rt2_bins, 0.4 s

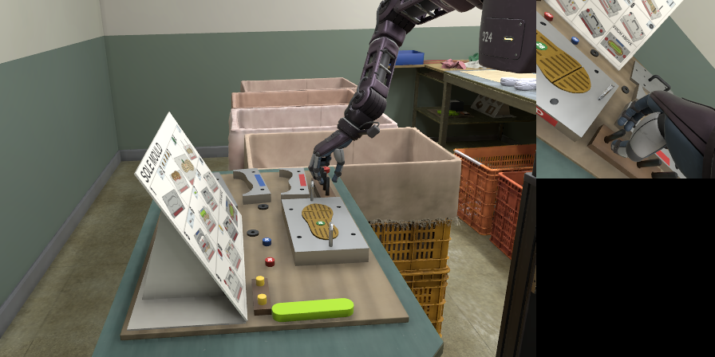R 321 -322 75, 0 0 -100, 100 -7 0, 21, tips 12 23 104, 19 56 105, 5 56 105, -8 34 55, -18 33 50. Base. Camera 607 784 483, -12 -93 -34, -99 13 -2

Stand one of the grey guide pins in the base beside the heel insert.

0 128 128 127 128 128 128 221 128 132 128 128 124 128 128 124 128 128 128 128 128 128 128 128 128 128
